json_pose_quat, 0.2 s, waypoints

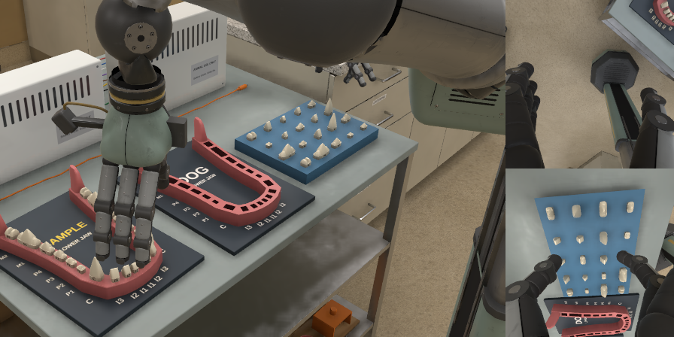R 249 -670 177, -1 0 -100, -86 51 1, 69, tips 0 -45 145, 23 103 129, 0 42 146, -23 103 129. L 425 316 403, 0 0 -100, 0 -100 0, 126, tips 0 76 145, 23 -74 147, 0 -74 147, -23 -74 147. Base. Camera 203 929 882, 13 -83 -54, -98 -18 5
{"right": {"position": [0.249, -0.670, 0.177], "rotation": [0.002, 0.496, -0.868, -0.002], "gripper": 0.069, "thumb": [0.000, -0.045, 0.145], "index": [0.023, 0.103, 0.129], "middle": [0.000, 0.042, 0.146], "ring": [-0.023, 0.103, 0.129]}, "left": {"position": [0.425, 0.316, 0.403], "rotation": [0.001, -1.000, 0.000, 0.001], "gripper": 0.126, "thumb": [0.000, 0.076, 0.145], "index": [0.023, -0.074, 0.147], "middle": [0.000, -0.074, 0.147], "ring": [-0.023, -0.074, 0.147]}, "base": [0.000, 0.000, 0.000]}

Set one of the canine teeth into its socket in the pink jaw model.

{"right": {"position": [0.238, -0.646, 0.145], "rotation": [0.003, 0.489, -0.872, -0.005], "gripper": 0.036, "thumb": [0.000, -0.027, 0.145], "index": [0.023, 0.102, 0.129], "middle": [0.000, 0.024, 0.147], "ring": [-0.023, 0.102, 0.129]}, "left": {"rotation": [0.000, -1.000, -0.001, 0.001]}}
